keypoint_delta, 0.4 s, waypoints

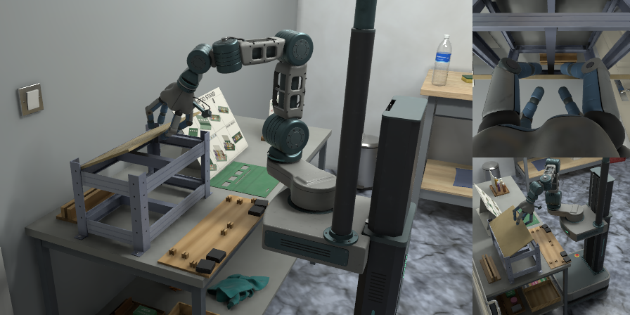R -218 475 1413, -48 85 22, -84 -37 -39, 53, tips 0 -37 157, 37 0 157, 0 35 157, -34 0 157. Base. Camera 791, 1 38 93, 100 -1 0

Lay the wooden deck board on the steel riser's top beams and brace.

R502546499528511497502509489t500491500i508500500m500500500r499500500 B500500500
